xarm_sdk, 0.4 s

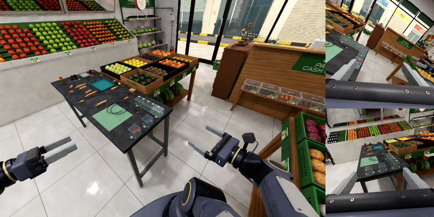R 218 -316 263, 97 20 -15, 20 -98 -5, 110. L 404 132 291, 32 -94 -14, -83 -35 44, 110. Base. Camera 42 -41 647, 67 -37 -64, -49 -87 0
right.set_servo_cartesian([218.1, -315.7, 262.9, -160.1, -80.8, -8.3])
right.set_gripper_position(850)
left.set_servo_cartesian([404.4, 132.1, 291.3, 108.3, -62.7, 2.6])
left.set_gripper_position(850)
base.move(0.0, 0.0, 0.0)

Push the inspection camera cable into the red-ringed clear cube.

right.set_servo_cartesian([220.7, -315.3, 262.2, -160.1, -80.7, -8.3])
left.set_servo_cartesian([406.7, 132.0, 290.6, 108.3, -62.6, 2.6])
base.move(81.8, -6.6, -12.6)
